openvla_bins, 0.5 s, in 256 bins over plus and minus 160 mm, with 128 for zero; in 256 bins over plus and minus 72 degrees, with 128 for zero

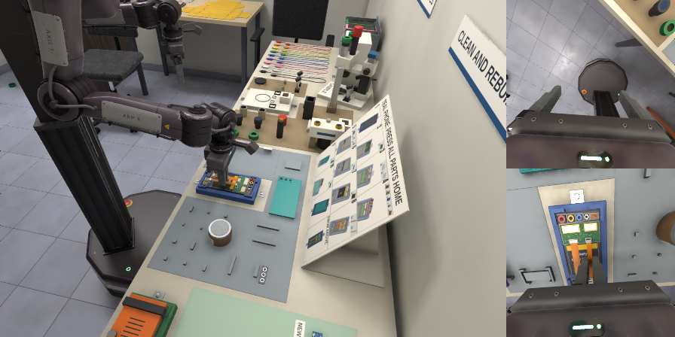R -87 33 863, -3 74 68, -25 65 -72, 7. L -275 -354 1101, -2 74 68, 31 65 -70, 110. Base. Camera 652, 2 -74 -68

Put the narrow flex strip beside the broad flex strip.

128 130 131 128 128 128 12 128 128 128 128 128 128 255 128 128 128
